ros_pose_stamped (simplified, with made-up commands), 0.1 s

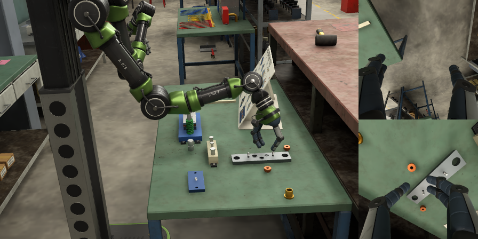R 654 -229 94, -1 0 -100, -75 66 1, 34, tips 0 -26 145, 12 25 146, -12 25 146. L 101 619 254, -6 15 -99, -91 39 12, 126, tips 0 75 145, 12 -74 147, -12 -74 147. Base. Camera 405 -1564 822, -4 91 -41, 100 2 -6
right_pose: {position: {x: 0.6541, y: -0.2290, z: 0.0944}, orientation: {x: 0.411, y: -0.911, z: -0.002, w: 0.004}}
right_gripper: {position: 0.0336}
right_thumb: {thumb_x: 0.0000, thumb_y: -0.0258, thumb_z: 0.1454}
right_index: {index_x: 0.0115, index_y: 0.0249, index_z: 0.1463}
right_middle: {middle_x: -0.0115, middle_y: 0.0248, middle_z: 0.1465}
left_pose: {position: {x: 0.1007, y: 0.6192, z: 0.2544}, orientation: {x: -0.547, y: 0.833, z: 0.080, w: 0.014}}
left_gripper: {position: 0.1261}
left_thumb: {thumb_x: 0.0000, thumb_y: 0.0752, thumb_z: 0.1454}
left_index: {index_x: 0.0115, index_y: -0.0741, index_z: 0.1465}
left_middle: {middle_x: -0.0115, middle_y: -0.0741, middle_z: 0.1465}
base: {forward: 0.0000, left: 0.0000, turn_left: 0.000}

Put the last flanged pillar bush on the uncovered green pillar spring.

right_pose: {position: {x: 0.6703, y: -0.3042, z: 0.0878}, orientation: {x: 0.403, y: -0.915, z: 0.000, w: 0.000}}
right_thumb: {thumb_x: 0.0000, thumb_y: -0.0259, thumb_z: 0.1453}
right_index: {index_x: 0.0115, index_y: 0.0250, index_z: 0.1463}
right_middle: {middle_x: -0.0115, middle_y: 0.0249, middle_z: 0.1464}
left_pose: {position: {x: 0.1006, y: 0.6194, z: 0.2543}, orientation: {x: -0.547, y: 0.833, z: 0.080, w: 0.014}}
base: {forward: 0.0001, left: 0.0000, turn_left: 0.000}
